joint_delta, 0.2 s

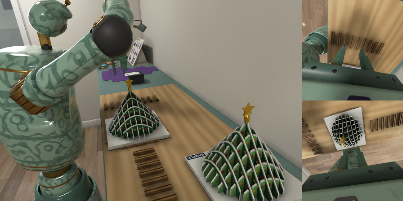R joints 131 32 -80 111 -102 129 39, 371 -107 312, 0 0 -100, 0 -100 0, 22. L joints 117 67 -85 128 153 -127 19, 380 280 197, 0 0 -100, 100 0 0, 40. Torso joints 265. Base. Camera 293 -872 472, 20 90 -38, 97 -25 -8

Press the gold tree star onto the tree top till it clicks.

R541577499536517543444500 B500500500
